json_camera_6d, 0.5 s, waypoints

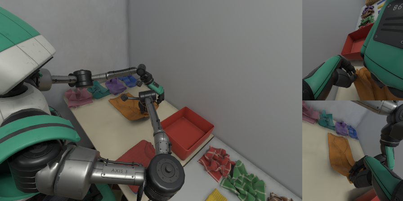R -50 63 822, -7 76 64, -5 -64 76, 0, tips 16 43 122, 21 57 125, 4 56 124, -12 53 122, -28 55 109. L 30 11 896, -7 77 63, -97 -20 14, 0, tips 16 -42 123, 20 -57 125, 4 -56 125, -12 -51 122, -27 -54 110. Base. Camera 707, 8 -77 -63
{"right": {"position": [-0.050, 0.063, 0.822], "rotation": [-0.996, -0.021, -0.086, -0.052, -0.645, 0.763], "gripper": 0.000, "thumb": [0.016, 0.043, 0.122], "index": [0.021, 0.057, 0.125], "middle": [0.004, 0.056, 0.124], "ring": [-0.012, 0.053, 0.122], "little": [-0.028, 0.055, 0.109]}, "left": {"position": [0.030, 0.011, 0.896], "rotation": [-0.235, 0.603, -0.762, -0.969, -0.203, 0.138], "gripper": 0.000, "thumb": [0.016, -0.042, 0.123], "index": [0.020, -0.057, 0.125], "middle": [0.004, -0.056, 0.125], "ring": [-0.012, -0.051, 0.122], "little": [-0.027, -0.054, 0.110]}, "base": [0.000, 0.000, 0.000]}

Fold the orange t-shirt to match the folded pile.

{"right": {"position": [-0.094, 0.022, 0.849], "rotation": [-0.996, -0.021, -0.089, -0.055, -0.639, 0.768], "gripper": 0.000, "thumb": [0.017, 0.053, 0.119], "index": [0.020, 0.049, 0.122], "middle": [0.004, 0.054, 0.123], "ring": [-0.012, 0.053, 0.122], "little": [-0.028, 0.056, 0.109]}, "left": {"position": [-0.010, -0.028, 0.922], "rotation": [-0.235, 0.604, -0.762, -0.969, -0.203, 0.138], "gripper": 0.000, "thumb": [0.017, -0.053, 0.118], "index": [0.020, -0.048, 0.122], "middle": [0.004, -0.053, 0.123], "ring": [-0.012, -0.052, 0.122], "little": [-0.027, -0.054, 0.110]}, "base": [0.000, 0.000, 0.000]}
